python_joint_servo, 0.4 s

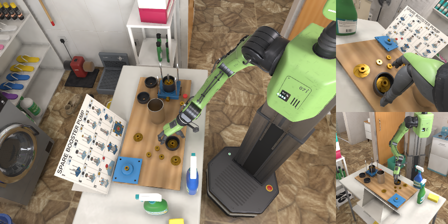R joints -24 29 109 -54 50, 358 -337 86, 3 2 -100, 87 -49 1, 96, tips 15 -12 123, 24 104 125, 6 106 125, -10 40 66. Torso joints 909. Base. Camera 676 86 1169, -32 -44 -84, -74 67 -7
arm.servo_j([-0.418, 0.508, 1.907, -0.944, 0.870])
arm.gripper.move(0.096)
arm.move_thumb(0.015, -0.012, 0.123)
arm.move_index(0.024, 0.104, 0.125)
arm.move_middle(0.006, 0.106, 0.125)
arm.move_ring(-0.010, 0.040, 0.066)
torso.move(0.909)
base.move(0.000, 0.000, 0.000)

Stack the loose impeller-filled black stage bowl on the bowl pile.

arm.servo_j([-0.549, 0.568, 1.962, -0.753, 0.849])
arm.gripper.move(0.061)
arm.move_thumb(0.015, 0.013, 0.124)
arm.move_index(0.023, 0.082, 0.125)
arm.move_middle(0.006, 0.086, 0.125)
